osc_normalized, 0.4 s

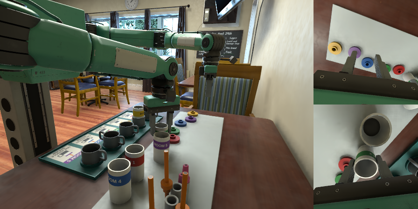R 602 -23 72, -1 0 -100, -70 -72 0, 48. L 716 252 158, 0 0 -100, 15 -99 0, 42. Base. Camera 791 -539 326, -36 89 -28, 93 38 2

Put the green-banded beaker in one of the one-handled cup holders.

[-0.001, -0.006, 0.074, -0.003, 0.003, 0.001, 0.24, 0.000, 0.000, 0.000, 0.000, 0.000, 0.000, 0.24, 0.000, 0.000, 0.000]
